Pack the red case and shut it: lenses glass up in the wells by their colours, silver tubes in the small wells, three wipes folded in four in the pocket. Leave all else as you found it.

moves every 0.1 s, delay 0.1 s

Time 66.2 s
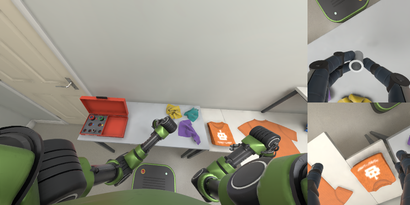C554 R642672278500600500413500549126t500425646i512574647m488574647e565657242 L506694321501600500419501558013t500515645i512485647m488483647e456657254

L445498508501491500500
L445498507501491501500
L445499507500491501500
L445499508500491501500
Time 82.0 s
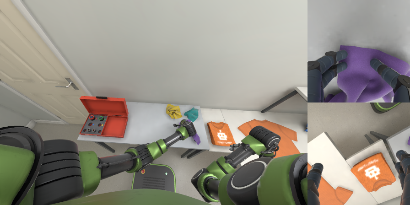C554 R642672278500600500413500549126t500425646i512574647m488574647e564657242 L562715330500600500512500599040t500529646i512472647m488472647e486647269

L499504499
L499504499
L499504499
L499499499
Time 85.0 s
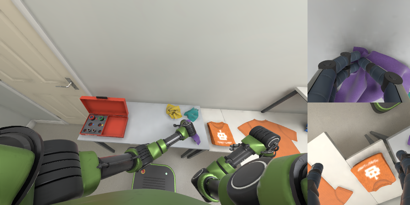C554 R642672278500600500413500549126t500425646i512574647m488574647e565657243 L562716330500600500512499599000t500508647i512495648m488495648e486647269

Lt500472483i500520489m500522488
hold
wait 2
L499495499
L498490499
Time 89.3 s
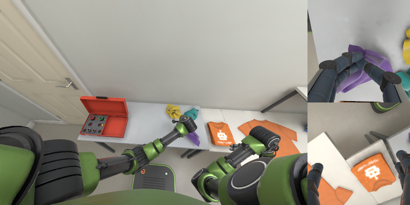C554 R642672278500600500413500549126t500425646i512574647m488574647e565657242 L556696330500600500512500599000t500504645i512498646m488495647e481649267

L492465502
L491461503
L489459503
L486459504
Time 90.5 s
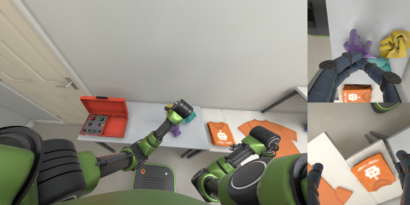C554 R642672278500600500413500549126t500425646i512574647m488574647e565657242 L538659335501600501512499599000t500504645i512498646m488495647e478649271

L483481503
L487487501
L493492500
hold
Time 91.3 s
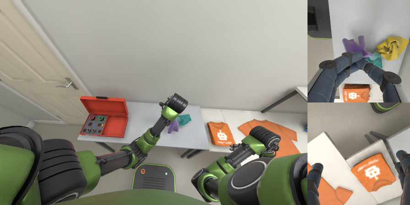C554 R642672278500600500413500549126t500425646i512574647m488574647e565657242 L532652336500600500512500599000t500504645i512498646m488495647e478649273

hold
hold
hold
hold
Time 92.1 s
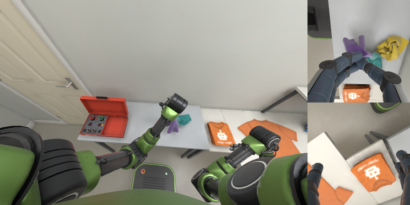C554 R642672278500600500413500549126t500425646i512574647m488574647e565657242 L531652336500600500512500599000t500504645i512498646m488495647e478649273

hold
hold
hold
hold
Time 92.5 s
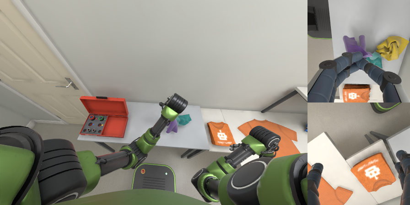C554 R642672278500600500413500549126t500425646i512574647m488574647e565657242 L532652336500600500512500599000t500504645i512498646m488495647e478649273

hold
hold
hold
hold
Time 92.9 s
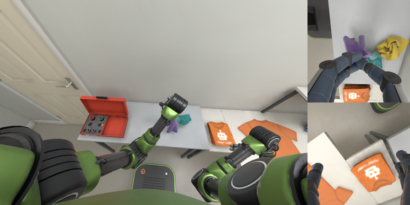C554 R642672278500600500413500549126t500425646i512574647m488574647e565657242 L532652336500600500512500599000t500504645i512498646m488495647e478649273

hold
hold
hold
hold
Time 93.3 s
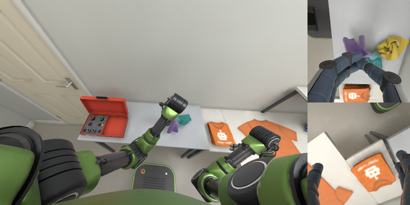C554 R642672278500600500413500549126t500425646i512574647m488574647e565657242 L532652336500600500512500599000t500504645i512498646m488495647e478649273

hold
hold
hold
hold
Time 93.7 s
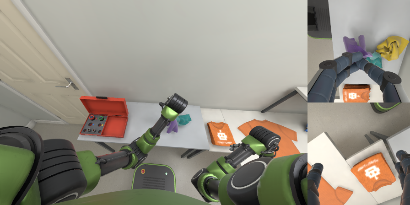C554 R642672278500600500413500549126t500425646i512574647m488574647e565657242 L532652336500600500512500599000t500504645i512498646m488495647e478649273

hold
hold
hold
L498499499
L492500500500499500500
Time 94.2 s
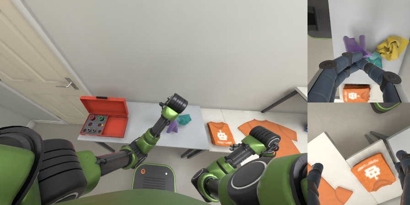C554 R642672278500600500413500549126t500425646i512574647m488574647e565657242 L532652336500600500512500599000t500504645i512498646m488495647e478649273

L484501500500498500500
L475502501500496500500
L468502501500495500500
L465503501500494500500
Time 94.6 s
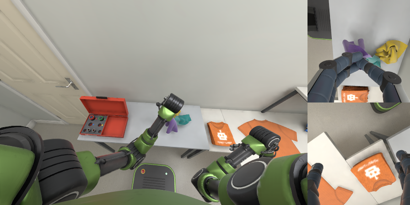C554 R642672278500600500413500549126t500425646i512574647m488574647e564657242 L526653336500600500508500600000t500504645i512498646m488495647e475650272

L465503501500494500500
L465503501500494500500
L466503501500494501500
L471502501500494501500
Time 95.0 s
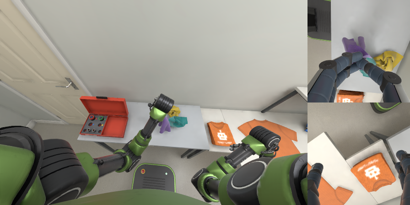C554 R642672278500600500413500549126t500425646i512574647m488574647e565657242 L514654337501600500501500600000t500504645i512498646m488495647e469652269

L478502501
L487501500500498500500
hold
hold
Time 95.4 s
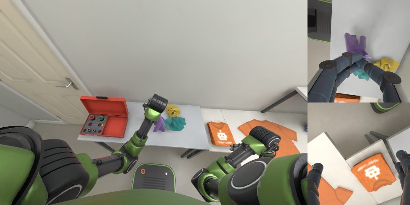C554 R642672278500600500413500549126t500425646i512574647m488574647e565657242 L507655337500600500496500600000t500504645i512498646m488495647e465654268

hold
hold
hold
hold
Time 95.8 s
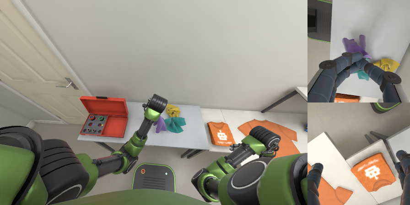C554 R642672278500600500413500549126t500425646i512574647m488574647e565657242 L507655337500600500496500600000t500504645i512498646m488495647e465654268

hold
hold
hold
hold
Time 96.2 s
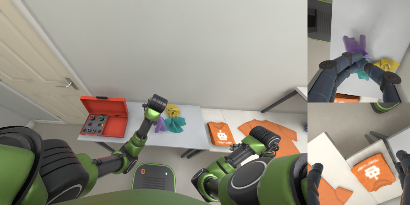C554 R642672278500600500413500549126t500425646i512574647m488574647e565657242 L507655337500600500496500600000t500504645i512498646m488495647e465654268

hold
hold
hold
hold
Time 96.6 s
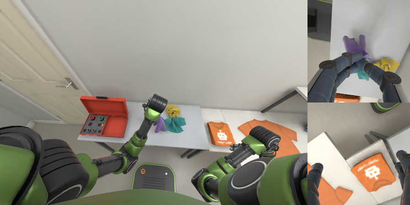C554 R642672278500600500413500549126t500425646i512574647m488574647e565657242 L507655337500600500496500600000t500504645i512498646m488495647e465654268

hold
hold
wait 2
R493500503500497500500t500503500i500497500m500497500
R487500508500494500500t500512500i500489500m500489500
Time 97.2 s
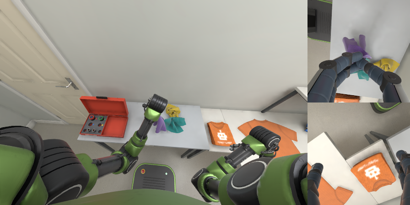C554 R642672278500600500413500549126t500425646i512574647m488574647e565657242 L507655337500600500496500600000t500504645i512498646m488495647e465654268

R478501514500489500500i500488500m500488500 L498499499
R470503518500486500500t500511499i500489499m500489499
R464504522500483500500t500511499i500490499m500490499
R460504525500481500500t500511500i500489500m500489500
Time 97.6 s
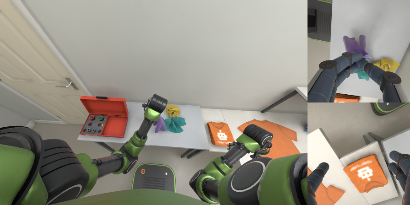C554 R635672282500600500408500539106t500438646i512561647m488561647e561657240 L506655337500600500496500600000t500504645i512498646m488495647e465654268

R459504527501479500500t500512500i500488500m500488500
R458504527501479500500t500513500i500487500m500487500
R458504527501479501500t500512500i500488500m500488500
R458504527500479501500t500512500i500488500m500488500
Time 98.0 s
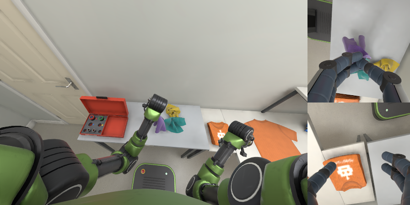C554 R615674295501600500401501516077t500452645i512547647m488547647e549657238 L500654341500600500497500600000t500504645i512498646m488495647e459653272

R458504527500479501500t500512500i500488500m500488500
R458505528500479500500t500512500i500488500m500488500
R459506528501479500500t500508499i500494499m500494499
R459507528501479501500t500502500i500498500m500498500
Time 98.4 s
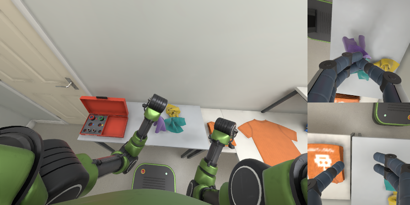C554 R598676307501600499401501486045t500469646i512531647m488531647e548657233 L500654341500600500497500600000t500504645i512498646m488495647e459653272

R460510527501480501500t500506498i500495499m500495499
R462513527501480501500t500516496i500488498m500488498
R463516527500479501500t500503500i500498500m500498500
R463517528500479501500t500495502i500502501m500502501
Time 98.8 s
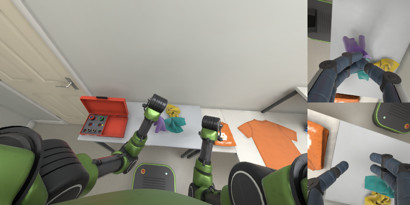C554 R584680317501600500408501462027t500479643i512523645m488523645e550657233 L500654341500600500497500600000t500504645i512498646m488495647e459653272

R463518528501479501500
R463519527501479501500
R463519527501479501500
R464519527501480500500i500501500m500501500
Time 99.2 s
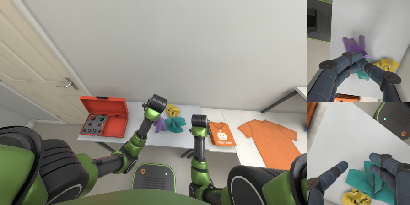C554 R571687327500600499421500439038t500472646i512527646m488527646e551657235 L500654341500600500497500600000t500504645i512498646m488495647e459653271

R468517525501482500500
R472515521500484501500
R479510516500488501500
R485507511501491501500
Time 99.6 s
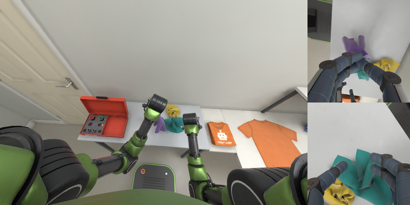C554 R565694331501600499435500424039t500471646i512528646m488528646e557659234 L504656337500600500496500600000t500504645i512498646m488495647e464655267

R492503505
hold
hold
hold
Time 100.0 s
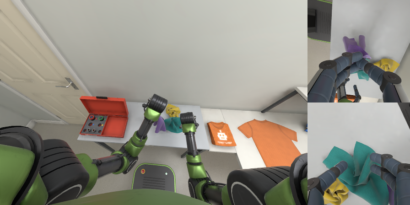C554 R561696334500600500442500419039t500471646i512528646m488528646e557659236 L504656337500600500496500600000t500504645i512498646m488495647e464655267

R500500499500500500500
hold
R499501499
R496506499
R492513498
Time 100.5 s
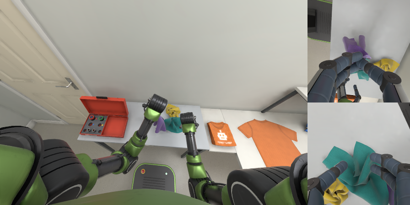C554 R561696334500600500442500419039t500471646i512528646m488528646e557659235 L504656337500600500496500600000t500504645i512498646m488495647e464655267

R489521497
R488527497
R489531497
R491532498
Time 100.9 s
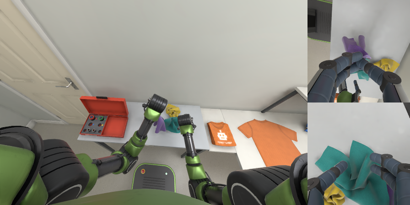C554 R557704333500600500442500419039t500471646i512528646m488528646e557659234 L504656337500600500496500600000t500504645i512498646m488495647e464655267

R494528498
R497521499
R498512499
hold
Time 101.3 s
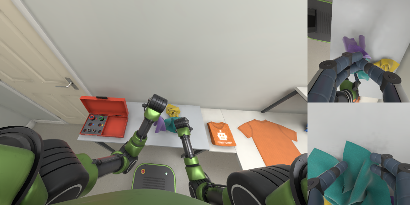C554 R555714333500600500442500419039t500471646i512528646m488528646e557659233 L504656337500600500496500600000t500504645i512498646m488495647e464655267

hold
hold
hold
R500501499
R500502499
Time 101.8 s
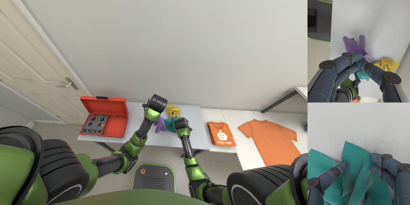C554 R551713337500600500441500419039t500471646i512528646m488528646e552657237 L500654341500600500497500600000t500504645i512498646m488495647e459653271

R500504499
R500505499
R500506499
R500506499
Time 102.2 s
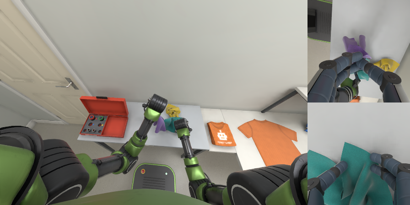C554 R555716333500600500442500419039t500471646i512528646m488528646e557659233 L504656337500600500496500600000t500504645i512498646m488495647e464655267

R500506499
R500499499
hold
hold
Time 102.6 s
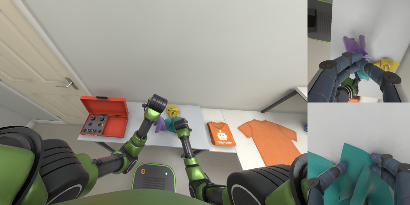C554 R551715337500600500441500419039t500471645i512528646m488528646e553657238 L500654341500600500497500600000t500504645i512498646m488495647e459653272

hold
hold
hold
hold
hold
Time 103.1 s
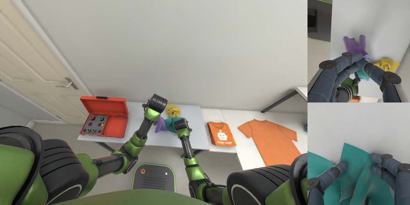C554 R556717333500600500442500419039t500471646i512528646m488528646e557659233 L504656337500600500496500600000t500504645i512498646m488495647e464655267

hold
Rt500501500i500499500
R499500500t500505500i500495500m500496500
R499501500
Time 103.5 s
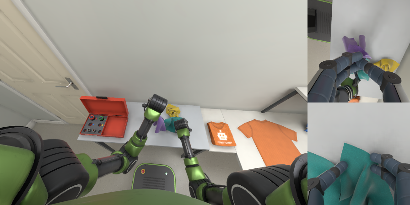C554 R556717333500600500442500419039t500472646i512527646m488528646e557659233 L504656337500600500496500600000t500504645i512498646m488495647e464655267

Rt500505500i500495500m500496500
R500502499t500505500i500495500m500496500
Rt500505500i500495500m500496500
R500501498t500505500i500495500m500496500
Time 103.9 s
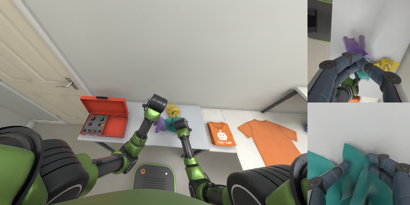C554 R551715338500600500441500419027t500478646i512521646m488523646e552657238 L500654341500600500497500600000t500504645i512498646m488495647e459653272

Rt500505500i500495500m500496500
Rt500505500i500495500m500496500
Rt500505500i500495500m500496500
Rt500505500i500495500m500496501
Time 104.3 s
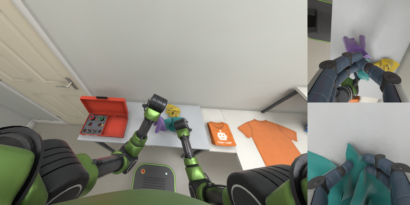C554 R551715337500600500441500419018t500482645i512516647m488519646e552657237 L500654341500600500497500600000t500504645i512498646m488495647e459653271

Rt500505500i500495500m500496501
Rt500505500i500495500m500496500
Rt500505500i500495500m500495500
Rt500505500i500495500m500495500
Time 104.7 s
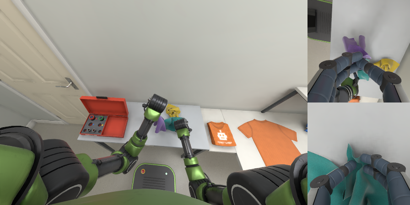C554 R551715337500600500441500419006t500489646i512510647m488514646e552657237 L500654341500600500497500600000t500504645i512498646m488495647e459653272

Rt500505500i500495500
Rt500505500i500495500m500495500
Rt500505500i500494500m500495500
Rt500506499i500494499m500495500
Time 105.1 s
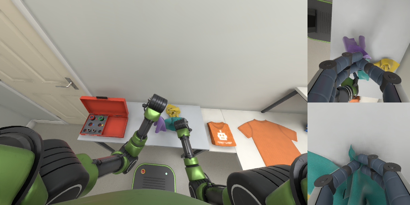C554 R551715337500600500441500419000t500492646i512506647m488510647e552657237 L500654341500600500497500600000t500504645i512498646m488495647e459653272

Rt500502499m500494500
Ri500497498m500493499
Rm500495499
Rt500510496i500492497m500494497
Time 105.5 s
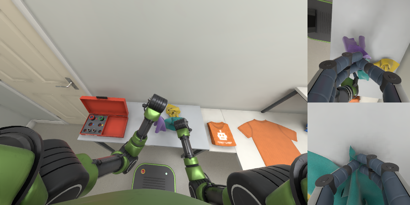C554 R551715337500600500441500419000t500492647i512505648m488506648e553657238 L500654341500600500497500600000t500504645i512498646m488495647e459653272

Rt500517492i500486494m500489494
Rt500524487i500481491m500483491
Rt500524486i500481490
hold
hold
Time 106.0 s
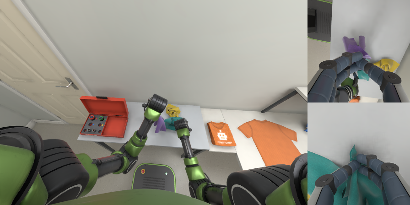C554 R551715337500600500441500419000t500493646i512505647m488505647e552657238 L500654341500600500497500600000t500504645i512498646m488495647e459653272

Ri500481490
Rt500523487
hold
hold
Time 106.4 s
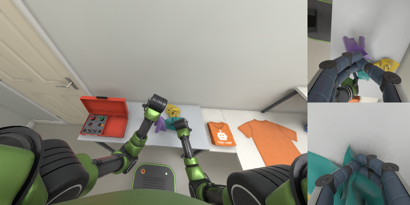C554 R551715337500600500441500419000t500494646i512505647m488505647e552657238 L500654341500600500497500600000t500504645i512498646m488495647e459653272

hold
hold
R501499499 L498500499
R502496498 L496500499
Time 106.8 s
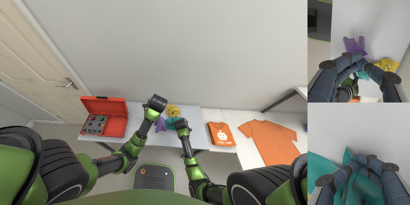C554 R551715337500600500441500419000t500494646i512505647m488505647e552657238 L500654341500600500497500600000t500504645i512498646m488495647e459653272

R505490498 L494500499
R507486497 L492500499500499500500
R511485495 L491500499
R515487494500501500500 L490501499500499500500
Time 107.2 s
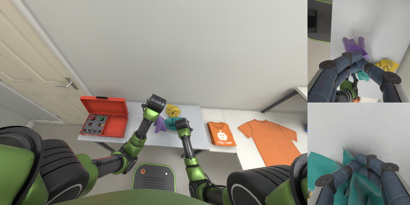C554 R557714333500600500442500419000t500494646i512505647m488504646e557659233 L503656337500600500496500600000t500504645i512498646m488495647e463655266

R519492493500502500500 L489501500500499500500
R520495492 L489501500
R521497492500502499500 L489501499500499500500
R522498492500502499500 L489501499500498500500
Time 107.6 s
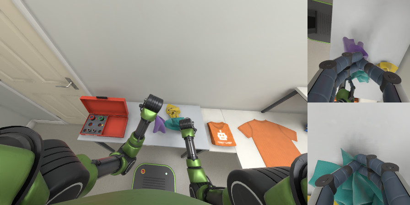C554 R560709335500600500440500420000t500494646i512504647m488504646e552657234 L494655341500600500495500600000t500504645i512498646m488495647e456654270

R522498492500503499500 L488501499
R521498492 L488500500
R521498492500502500500 L489500499500499500500
R522498492500502500500 L489501499
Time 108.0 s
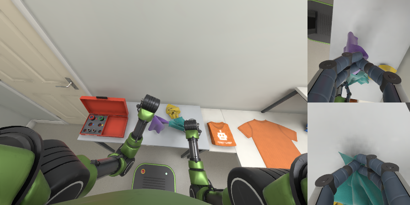C554 R568709332500600500437500422000t500494646i512505647m488504646e551657232 L490655341500600500493500600000t500504645i512498646m488496647e454655269

R522498492500503500500 L489501499
R523499491 L488500500501499501500
R523500491500503499500 L487499500501498501500
R525500490 L485499500
